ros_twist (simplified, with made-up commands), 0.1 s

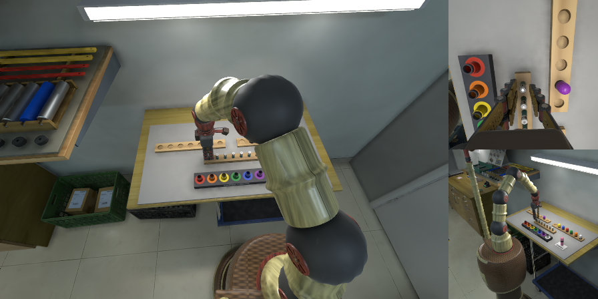R 539 285 78, -1 0 -100, 99 12 -1, 26. Camera 50 198 860, 55 1 -83, 3 -100 0

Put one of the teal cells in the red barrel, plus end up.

twist: {linear: {x: -0.006, y: -0.002, z: 0.004}, angular: {x: 0.00, y: 0.00, z: 0.00}}
gripper: {position: 0.000}
